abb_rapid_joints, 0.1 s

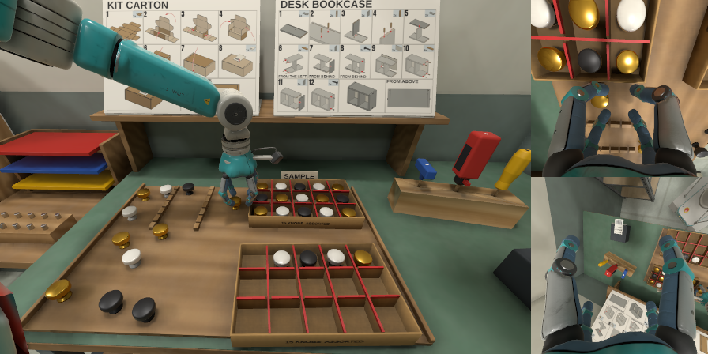R joints 128 21 -92 57 -71 105 147, 496 -43 569, 24 -34 -91, 4 94 -34, 126, tips 0 -73 123, 72 0 123, 0 72 123, -72 0 123. L joints 52 59 -78 84 -102 62 -60, 459 366 76, 0 -1 -100, -13 -99 1, 42, tips 0 28 124, 28 0 123, 0 -28 124, -28 0 123. Torso joints 591. Base. Head 37 32. Camera 148 54 407, 68 51 -53, 60 -80 0
T_ROB_R: MoveAbsJ [127.9,20.9,-92.2,57.5,-71.4,104.8,146.8], vmax, fine, tool0;
T_ROB_R: g_MoveTo 126.1;
T_ROB_R: Set_thumb [0.0,-72.6,123.2];
T_ROB_R: Set_index [72.4,0.0,123.3];
T_ROB_R: Set_middle [0.0,72.4,123.3];
T_ROB_R: Set_ring [-72.4,0.0,123.3];
T_ROB_L: MoveAbsJ [52.4,58.5,-77.9,83.6,-102.1,62.1,-59.9], vmax, fine, tool0;
T_ROB_L: g_MoveTo 42.3;
T_ROB_L: Set_thumb [0.0,27.9,123.6];
T_ROB_L: Set_index [28.0,0.0,123.3];
T_ROB_L: Set_middle [0.0,-27.8,123.9];
T_ROB_L: Set_ring [-27.7,0.0,123.4];
Set_torso [590.7];
Set_base [0.0,0.0,0.0];
Set_head [37.0,32.1];

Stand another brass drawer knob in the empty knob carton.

T_ROB_L: MoveAbsJ [51.9,58.9,-77.1,77.7,-99.3,61.2,-66.9], vmax, fine, tool0;
T_ROB_L: g_MoveTo 42.7;
T_ROB_L: Set_thumb [0.0,27.2,123.6];
T_ROB_L: Set_index [28.3,0.0,123.3];
T_ROB_L: Set_middle [0.0,-27.3,123.8];
T_ROB_L: Set_ring [-27.6,0.0,123.3];
Set_base [-0.3,0.0,0.0];
